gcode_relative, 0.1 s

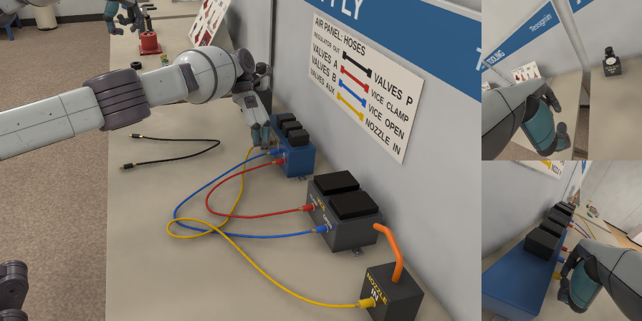R 958 -79 33, 9 -6 -99, -18 -98 4, 0, tips 21 48 132, 27 68 135, 9 55 79. L 676 377 283, 1 0 -100, -90 -44 0, 13, tips 24 -35 133, 26 -82 135, 8 -54 93. Base. Camera 515 -1001 678, 31 76 -56, 92 -38 -1

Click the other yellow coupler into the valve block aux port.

T1 G91 G1 X0.9 Y-0.4 Z0.0
T1 M100 (thumb) -0.4 -2.8 2.1
T1 M100 (index) -0.9 2.7 2.5
T2 G91 G1 X0.0 Y0.0 Z0.0 A0.0 B0.0 C0.0 S13.3
